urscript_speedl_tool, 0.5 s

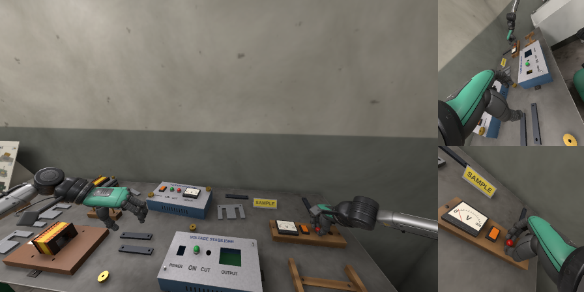R 365 496 388, 0 100 0, 13 0 99, 14, tips 15 32 124, 23 60 125, 6 61 125, -10 40 64, -21 39 58. L -280 381 326, 23 97 7, -95 24 -21, 66, tips 15 -6 125, 24 -87 125, 6 -87 125, -10 -40 66, -21 -39 59. Base. Camera 542, 0 38 93, 100 1 0

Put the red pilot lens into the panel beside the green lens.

speedl(in_tool([0.006, -0.001, -0.101, 0.00, 0.00, 0.00]), a=5) # right
rq_move(255) # right
set_thumb([0.000, 0.005, -0.002]) # right
set_index([0.000, -0.004, 0.000]) # right
set_middle([0.001, -0.005, -0.001]) # right
set_ring([0.000, 0.000, -0.008]) # right
set_little([-0.001, 0.000, -0.005]) # right
speedl(in_tool([0.000, 0.000, 0.000, 0.00, 0.00, 0.00]), a=5) # left
rq_move(78) # left
set_thumb([0.000, 0.000, 0.000]) # left
set_index([0.000, 0.000, 0.000]) # left
set_middle([0.000, 0.000, 0.000]) # left
set_ring([0.000, 0.000, 0.000]) # left
set_little([0.000, 0.000, 0.000]) # left
set_base([0.000, 0.000, 0.000])
